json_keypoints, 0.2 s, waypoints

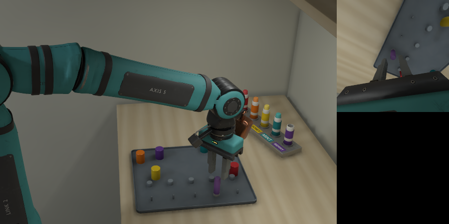R 506 251 88, 0 0 -100, -82 57 0, 31. Camera 486 -692 823, -10 86 -51, 99 12 0
{"arm": {"points": [505.6, 250.1, 208.3, 527.0, 236.0, 88.3, 485.0, 265.2, 88.3]}}

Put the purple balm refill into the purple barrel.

{"arm": {"points": [505.6, 250.3, 190.3, 527.0, 236.1, 70.3, 485.0, 265.2, 70.3]}}
